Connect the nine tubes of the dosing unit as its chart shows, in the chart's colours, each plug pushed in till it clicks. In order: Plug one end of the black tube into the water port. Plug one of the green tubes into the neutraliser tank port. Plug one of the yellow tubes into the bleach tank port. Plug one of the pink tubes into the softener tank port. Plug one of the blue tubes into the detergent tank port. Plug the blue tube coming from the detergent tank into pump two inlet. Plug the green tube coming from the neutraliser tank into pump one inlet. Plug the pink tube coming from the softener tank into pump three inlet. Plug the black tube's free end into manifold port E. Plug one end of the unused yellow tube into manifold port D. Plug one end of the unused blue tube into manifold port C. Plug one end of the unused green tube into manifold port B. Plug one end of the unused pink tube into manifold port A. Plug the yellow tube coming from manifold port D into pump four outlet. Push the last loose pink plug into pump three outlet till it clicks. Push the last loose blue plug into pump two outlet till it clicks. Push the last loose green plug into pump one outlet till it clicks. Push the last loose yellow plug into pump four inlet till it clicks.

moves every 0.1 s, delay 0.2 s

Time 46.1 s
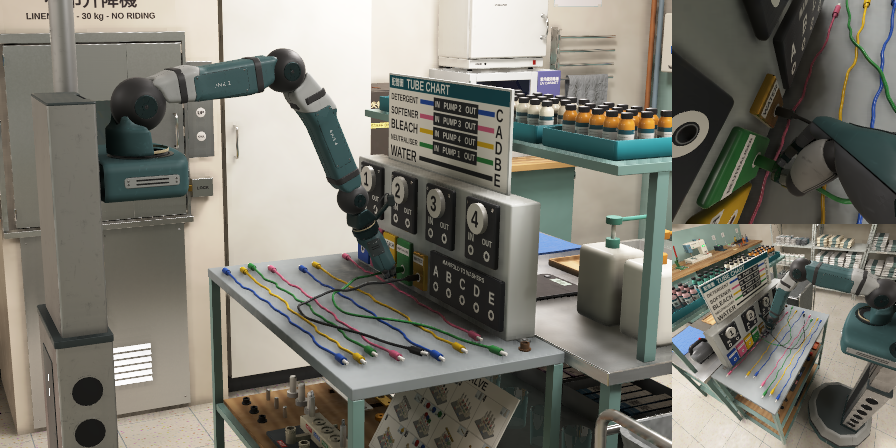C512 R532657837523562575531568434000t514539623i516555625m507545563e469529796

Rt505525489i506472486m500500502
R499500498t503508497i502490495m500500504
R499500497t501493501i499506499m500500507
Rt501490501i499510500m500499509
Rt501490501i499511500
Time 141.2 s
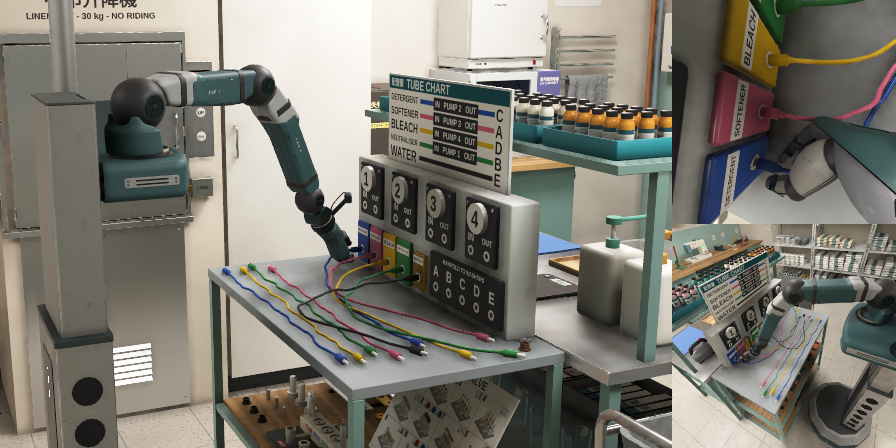C512 R506657890532535588520589458011t515528624i515566625m506543574e450539821

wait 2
R500501499t500505500i501495500
R501502499
Ri501495500
Rt500504500i500495500
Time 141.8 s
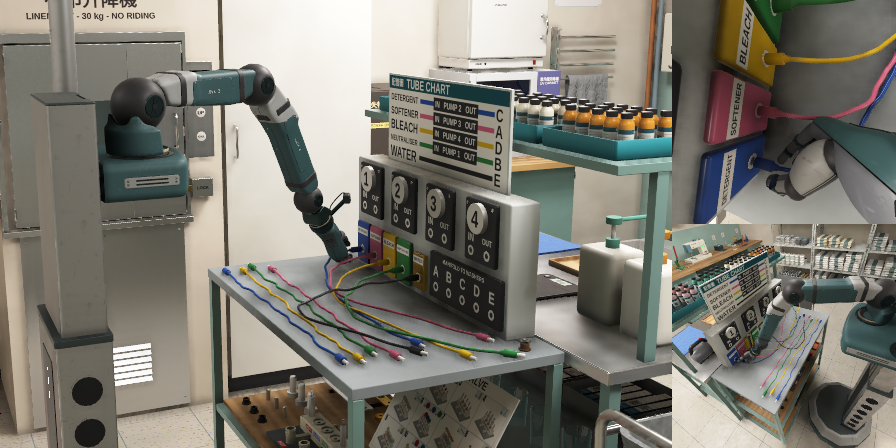C512 R506657890532535588519589458006t515532624i516562625m506543574e450540821

R500500500t500504500i500495500
Rt499504500i500495500
Ri501495500
Rt500505498i501495498
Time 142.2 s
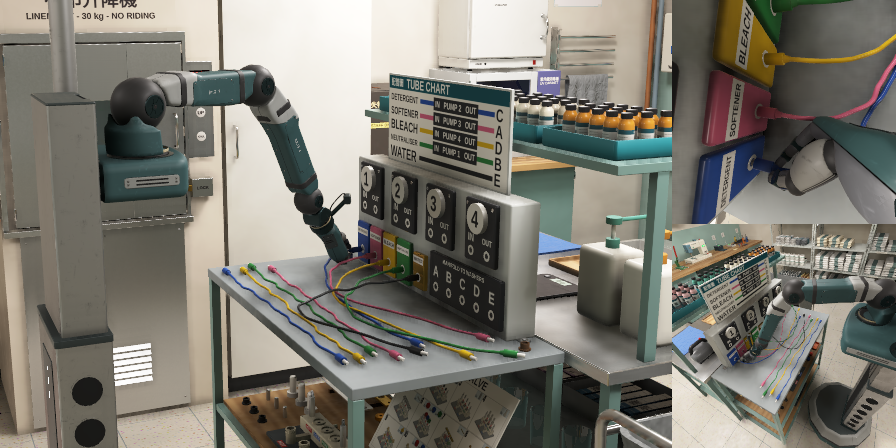C512 R506658889532535588519589458000t515535625i516557626m506543574e450540821

Rt502516495i503484494m500500497
Rt503525490i505475489
Rt503528488i505473486m500500497
Ri505473486m500500497
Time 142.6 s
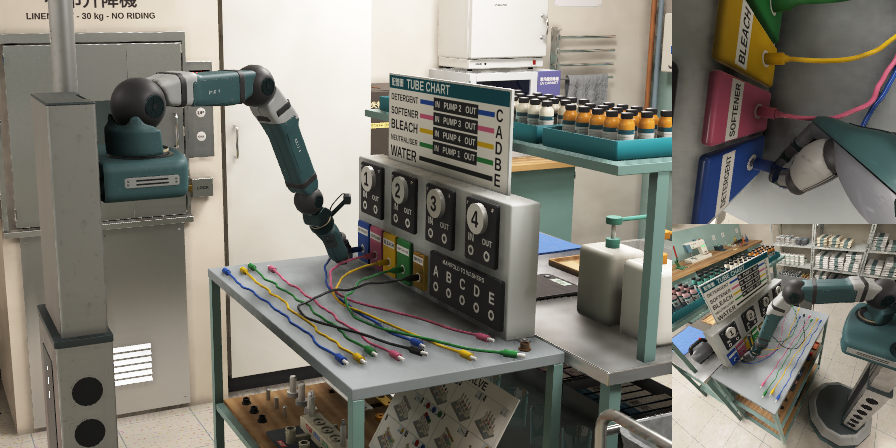C512 R506658890532535588519589458000t515537624i516554626m506543572e450540821

Rt503528488i505473486m500500497
Rt504529486i506471484m500500497
Rt502522491i504478490m500500497
R502499500t503524489i504476488m500500497
R503498501t504528487i506473486m500500497
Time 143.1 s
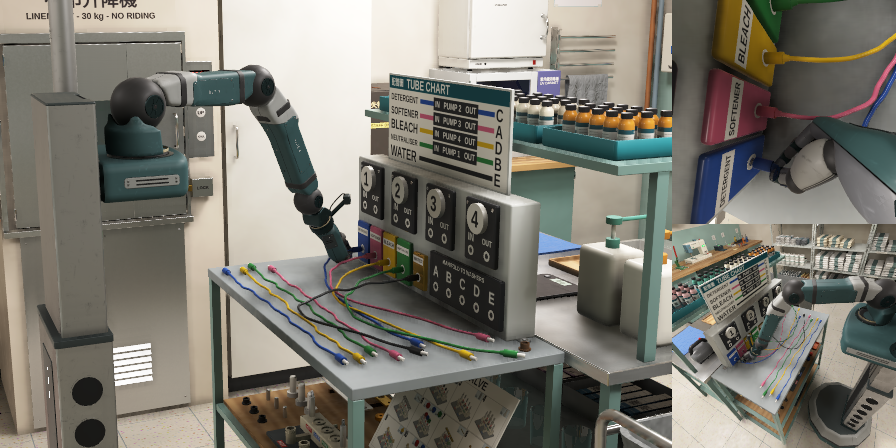C512 R506658890532535588519589458000t515538624i516554625m506544568e450540821

R505497503t503524489i504476488m500500497
R507497504t504527488i506473486m500500497
R509496505501501500500t504530485i506469483m500501498
R511496506t505533483i507466480
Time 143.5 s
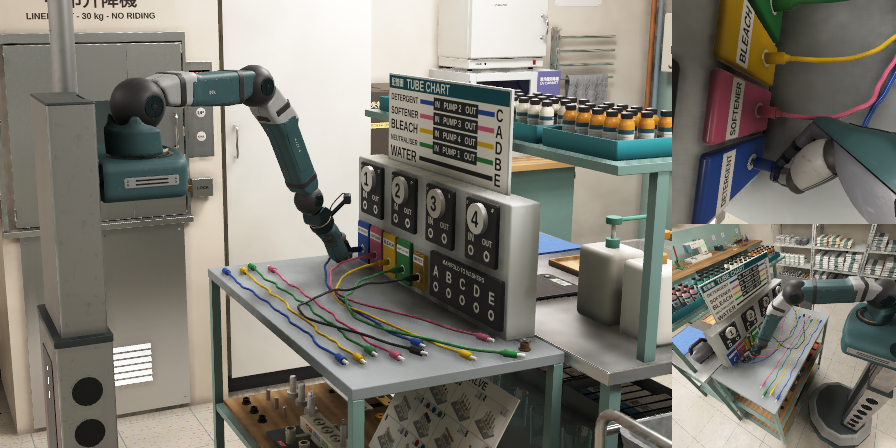C512 R506657890532535588519588457000t514539624i517554625m506544565e450540821

R513495507t507533483m500501499
R515493507
R516492507t508530484
R517492507502501498500
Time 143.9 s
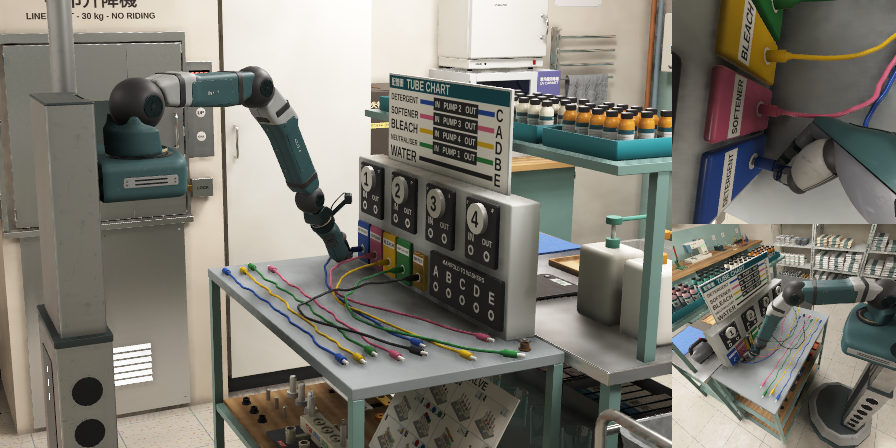C512 R506658891532537587518588456000t511542623i517553625m506545563e450541821

R517491508
hold
R518491508
R518491508
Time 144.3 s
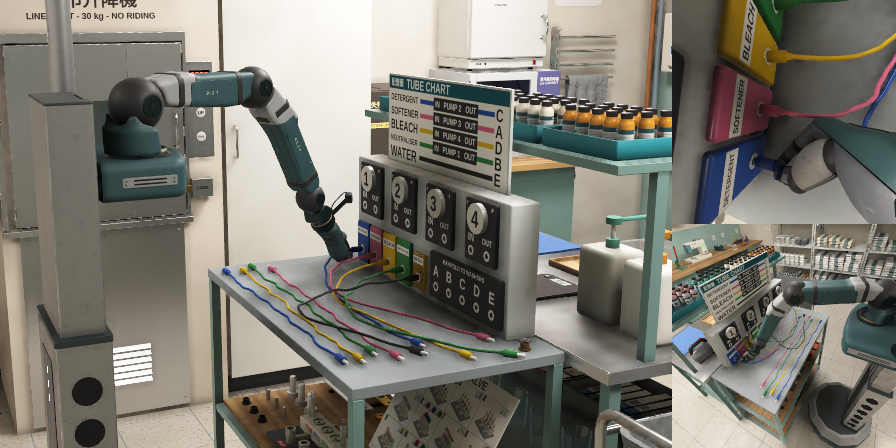C512 R506658891532537587518588456000t511542622i516553625m506545563e450541821

hold
R518491508
R516492507
R508495502503500498500
R501498496
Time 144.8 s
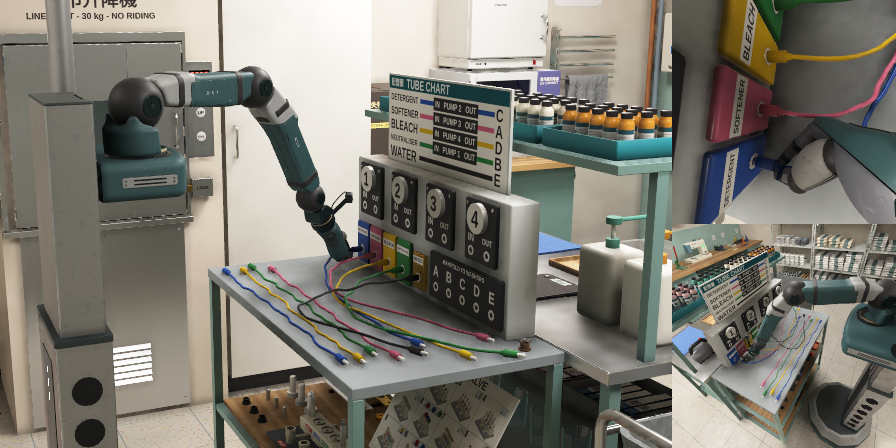C512 R506658891532537587517588456000t511542622i516553625m506545563e450541821

R499499496502499498500
hold
hold
R501498497
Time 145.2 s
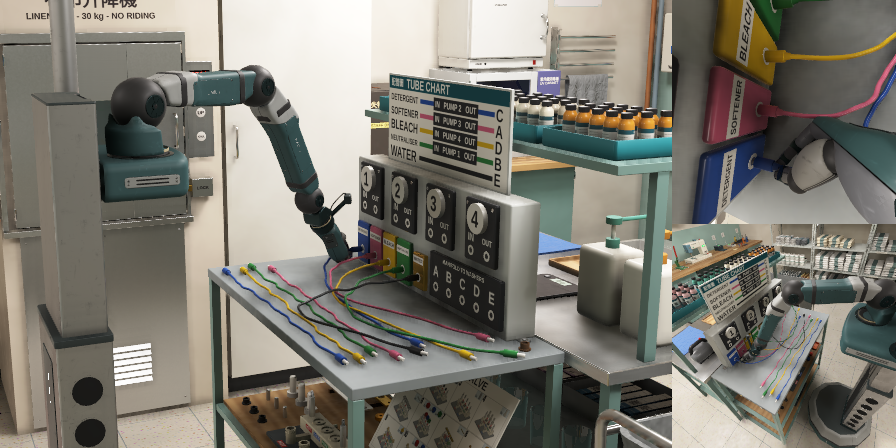C512 R506658890532535588519588457000t510543622i517552625m506545563e450540821

Rt509529485i507469482
R500499498t507520491i504478488m500500502
R500500499500500500500t506501499i501497497m500499504
Rt504488502i498511500m500499509
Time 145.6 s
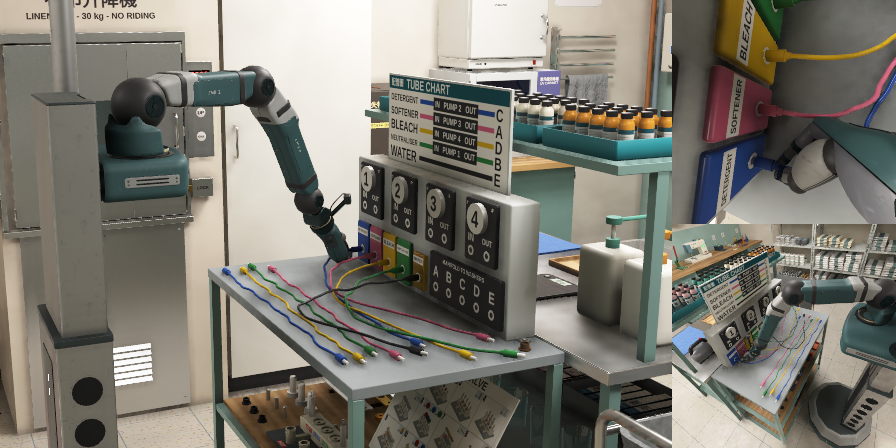C512 R506658891532535588519589458000t511543622i517552625m506545563e450540821

Rt504485502i498514501m500499505
R501498497t503486502i498515502
R501498497t500493501i499506501m500500502
R501498498t500499500i500501500
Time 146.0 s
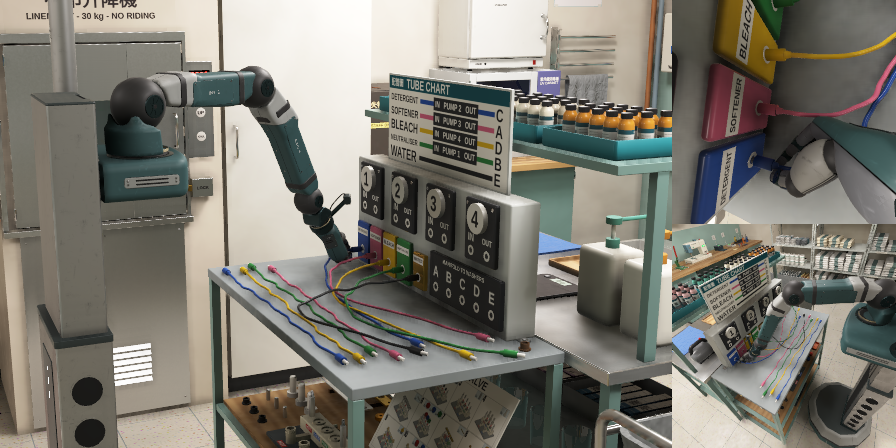C512 R506658890532535588519589458007t515531624i515562625m506544570e450540821

R501498499m500500502
Rm500500502
Ri500499500m500500502
Rm500500502
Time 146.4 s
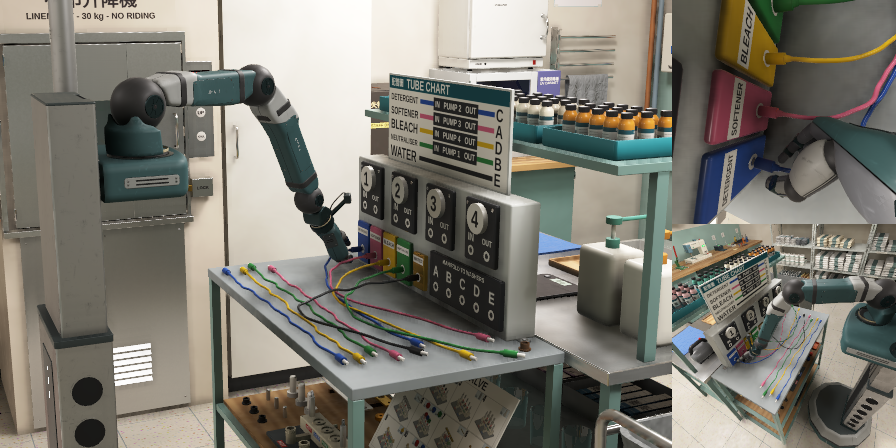C512 R506657890532535588519588458012t516528624i515566625m506544572e450539821

hold
Rt499504500i500495500
R500500499
R499501498i500495500
Rt500504500i500495500
Ri500495500
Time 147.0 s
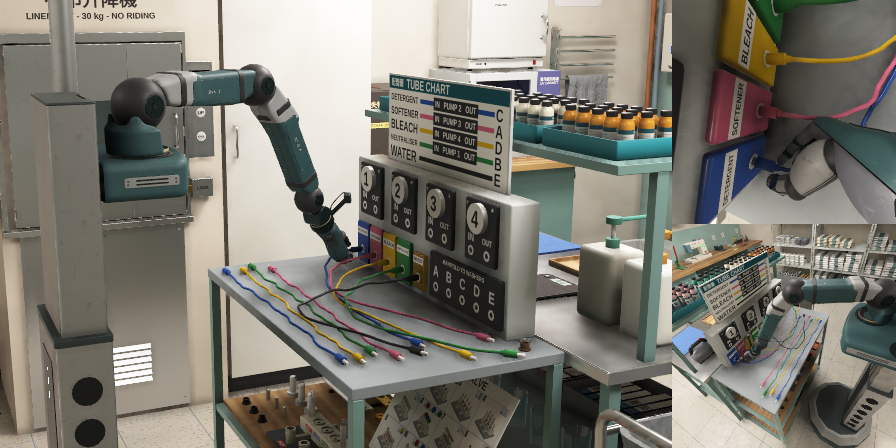C512 R506657890532535588519588458006t515531624i515561625m506543574e450539821

Rt500504500i501495500
Rt500504500i501494500
Rt500504500i500499500
Rt500506498i501492497
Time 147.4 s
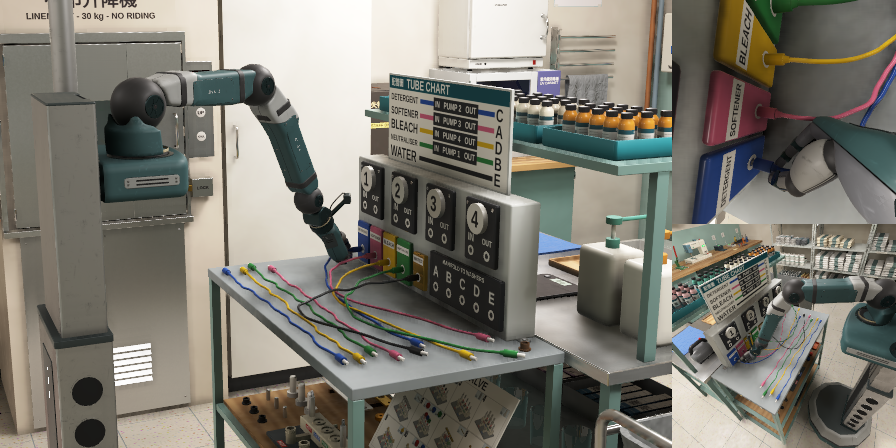C512 R506657889532535588519588457000t515535624i516556626m506543574e450539821

Rt502518494i504480492m500500497
Rt503528487i506469485
Rt504532485i507466482m500500497
Rt504532484m500500497
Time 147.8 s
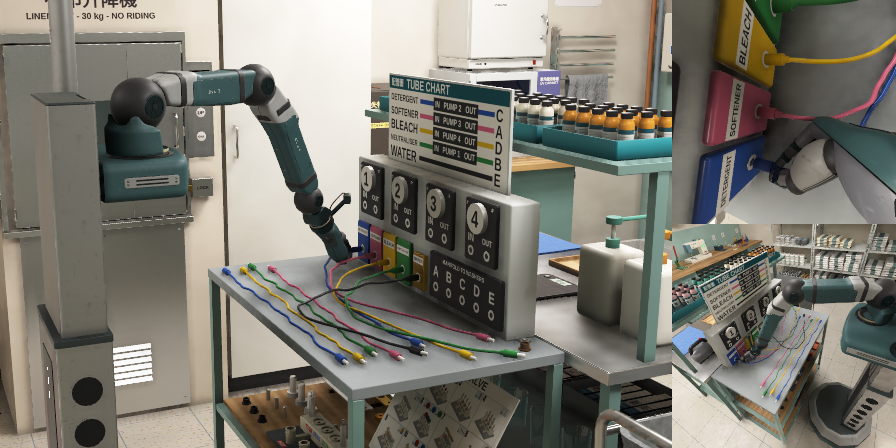C512 R506657889532535588519588457000t515537624i516554626m506544572e450539821

Rt504533484i507467481m500500497
Rt504533483i507466480m500500497
R502499501t504534482i507465479m500500497
R503499501i508464479m500500497
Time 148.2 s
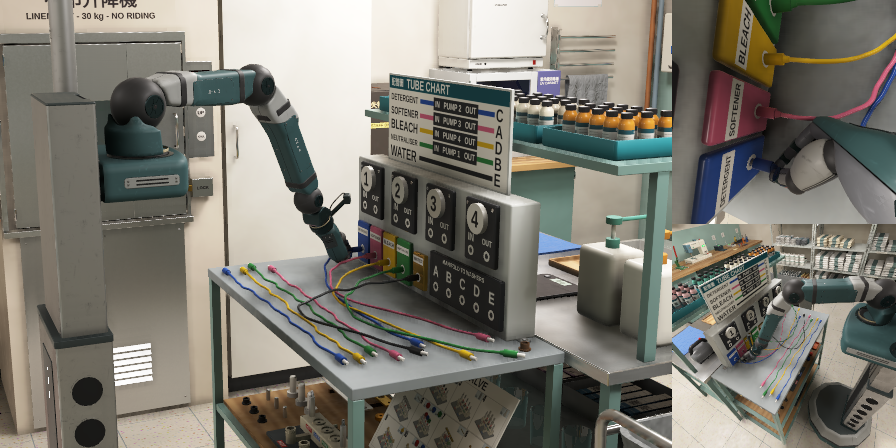C512 R506657889532535588519588457000t515538624i516554626m507544569e450539821

R505498502m500500497
R507498504500501500500m500500497
R509497505
R511496506
